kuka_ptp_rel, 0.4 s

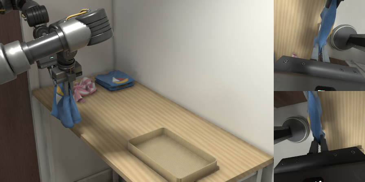R joints 108 17 -105 120 -61 0 102, 450 -47 221, 11 24 -96, 99 1 12, 9. L joints 106 22 -103 122 -64 0 100, 454 80 221, 11 -24 -96, -99 -2 -11, 8. Torso joints 787. Base. Camera -137 -1405 867, 51 76 -41, 83 -56 0

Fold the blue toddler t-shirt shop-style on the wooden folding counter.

R: PTP_REL {A1 -2.78, A2 -0.47, A3 -2.24, A4 -0.74, A5 1.96, A6 -0.57, A7 -0.76}
R: GRIP(8.3)
L: PTP_REL {A1 -3.42, A2 -0.20, A3 -1.11, A4 -0.67, A5 0.91, A6 -0.82, A7 -0.82}
